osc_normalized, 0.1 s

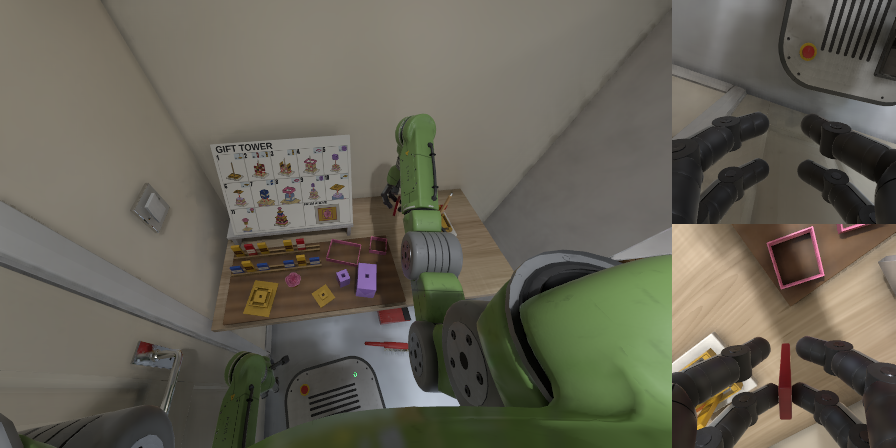R 544 -338 1032, -4 -3 -100, 66 75 -5, 16, tips 18 -16 147, 18 16 146, -18 11 147, -18 -10 147. L 196 190 678, 0 0 -100, -98 -20 0, 21, tips 18 18 146, 18 -18 147, -18 -18 147, -18 18 147. Base. Head -14 53. Camera 103 -18 1592, 58 -14 -80, -24 -97 0

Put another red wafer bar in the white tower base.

[0.024, -0.082, 0.007, 0.005, -0.002, -0.115, 0.74, 0.000, 0.000, 0.000, 0.000, 0.000, 0.000, 0.000, 0.000, 0.000, 0.000, 0.000, 0.000, 0.000, 0.000, 0.000, 0.000, 0.000, 0.000, 0.67, 0.000, 0.000, 0.000, 0.000, 0.000, 0.000, 0.000, 0.000, 0.000, 0.000, 0.000, 0.000, 0.000, 0.000, 0.000, 0.000, 0.000]
